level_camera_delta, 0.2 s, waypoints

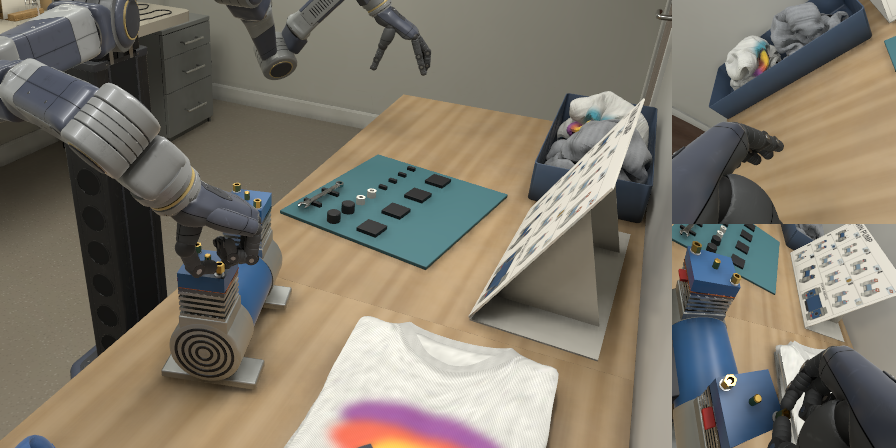R -114 448 674, 0 100 0, 81 0 59, 0, tips 18 35 107, 18 57 108, 7 43 70, -10 40 64, -22 40 57. L 170 451 1583, 0 100 0, -99 0 15, 96, tips 15 12 123, 21 -106 124, 4 -106 125, -13 -107 122, -28 -104 102. Base. Camera 1425, 2 49 87, 100 -5 0

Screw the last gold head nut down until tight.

R500500500500500500505t501497499i500505499m500500499r500500499l500500500 L500500500 B500500500
